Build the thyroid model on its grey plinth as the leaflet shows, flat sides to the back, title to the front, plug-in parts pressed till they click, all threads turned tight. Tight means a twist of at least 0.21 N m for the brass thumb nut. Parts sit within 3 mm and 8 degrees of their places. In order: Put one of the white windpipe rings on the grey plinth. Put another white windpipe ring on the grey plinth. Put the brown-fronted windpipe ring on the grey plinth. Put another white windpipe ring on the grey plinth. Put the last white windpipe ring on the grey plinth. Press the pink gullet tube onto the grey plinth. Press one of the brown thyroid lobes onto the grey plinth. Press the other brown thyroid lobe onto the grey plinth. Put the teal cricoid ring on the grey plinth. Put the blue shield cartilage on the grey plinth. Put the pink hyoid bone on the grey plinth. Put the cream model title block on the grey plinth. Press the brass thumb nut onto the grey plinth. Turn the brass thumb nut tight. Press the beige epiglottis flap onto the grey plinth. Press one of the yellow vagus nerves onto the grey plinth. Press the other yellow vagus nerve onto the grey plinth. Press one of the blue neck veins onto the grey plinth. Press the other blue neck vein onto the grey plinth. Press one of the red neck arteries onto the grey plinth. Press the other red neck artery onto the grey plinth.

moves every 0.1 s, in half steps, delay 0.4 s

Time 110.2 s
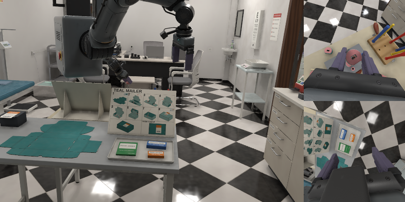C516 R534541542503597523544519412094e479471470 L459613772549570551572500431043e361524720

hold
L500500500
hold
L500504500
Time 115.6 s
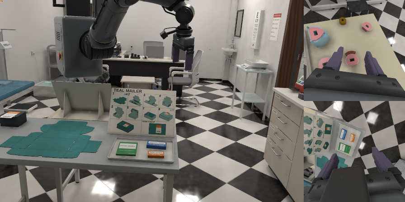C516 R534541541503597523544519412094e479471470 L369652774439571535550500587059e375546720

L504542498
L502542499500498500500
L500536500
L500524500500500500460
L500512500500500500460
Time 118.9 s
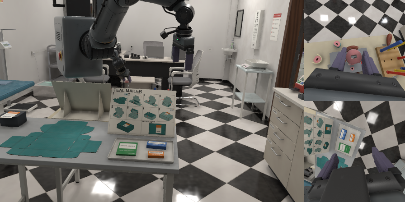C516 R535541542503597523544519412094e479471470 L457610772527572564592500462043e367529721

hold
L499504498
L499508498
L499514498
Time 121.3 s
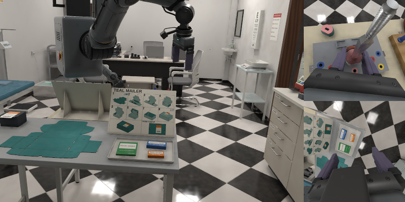C516 R534541541503597522544519412094e479471471 L458651772529571565592500460043e379548721

hold
L498502501500500500500
hold
hold
hold
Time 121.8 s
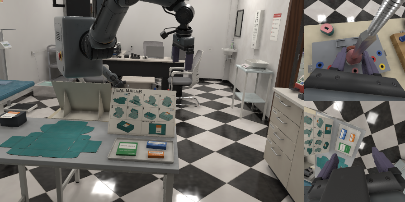C516 R534541542503597523544519412094e479471470 L458652773528571565592501460043e380549721

hold
hold
L499490494
L495474485
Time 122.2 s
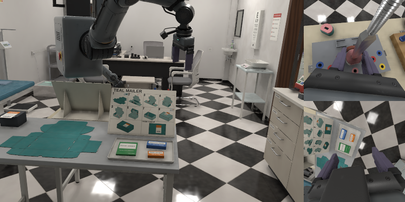C516 R534541542503597523544519412094e479471470 L458652773528571565592500460045e380549721

L483456475496494500500
L470444463489484496500
L448446459484474495500
L418464463478464496500
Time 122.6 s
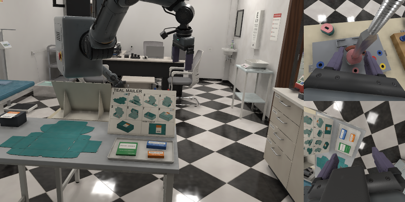C516 R534541542503597523544519412094e479471470 L458651772528571565592500460056e380549721

L401482472476456496500
L393496478476450496500
L391508483476444496500
L392512485477440498500
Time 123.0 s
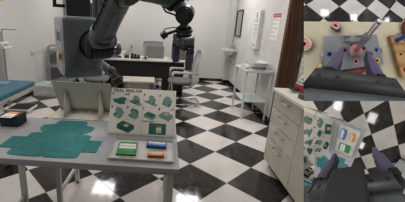C516 R534541542503597523544519412094e479471470 L450640765523575562595496471056e372540721

L393514487480438501503
L394516489486438503500
L394516489489438505500
L394516489491436509500
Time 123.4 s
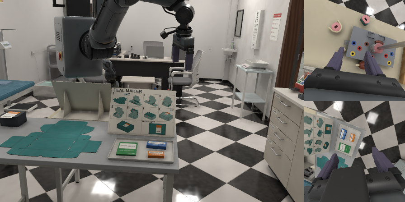C516 R534541541503597523544519412094e479471470 L428638759504585553599490508056e365531721

L394516489496438511500
L392518490500440513500
L394518489502446513500
L399518490504454512500
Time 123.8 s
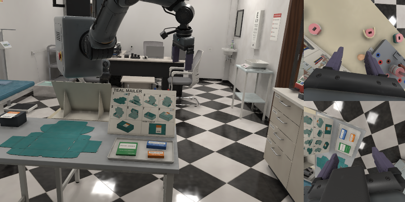C516 R534541541503597523544519412094e479471470 L404641757481590539584494553059e363528720

L411520491505462511500
L429524493504472509500
L453526495504484507500
L479526497502492504500
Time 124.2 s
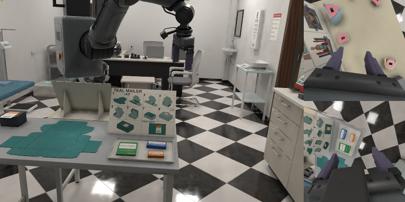C516 R534541542503597523544519412094e479471470 L381645755459588525553500585059e363530720

L493520499
hold
L500502500
hold
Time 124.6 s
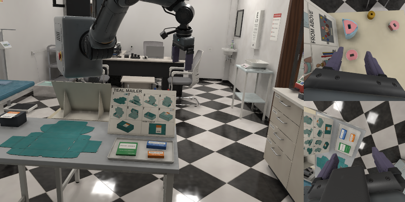C516 R534541542503597523544519412094e479471470 L365650753449584518532500595059e363532720

hold
L501514502
L501530502
L502542499
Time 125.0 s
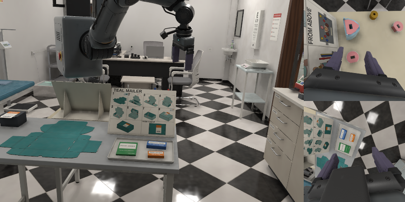C516 R534541542503597523544519412094e479471470 L364653753448584517531500595059e364534720

L500544500
L500536500
L502524499500500500460e513516500
L500510500500500500460e510504502
